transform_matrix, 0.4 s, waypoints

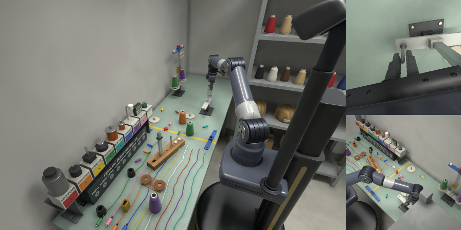R 387 -541 165, -1 0 -100, -15 99 0, 14. Base. Camera 125 785 830, 34 -75 -57, -92 -40 -2
matrix: -0.988 -0.154 -0.009 0.387 -0.154 0.988 -0.004 -0.541 0.009 -0.003 -1.000 0.165; gripper: 0.014
base: 0.000 0.000 0.000

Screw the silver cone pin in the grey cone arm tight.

matrix: -0.491 -0.871 -0.009 0.388 -0.871 0.492 -0.007 -0.541 0.010 0.004 -1.000 0.165
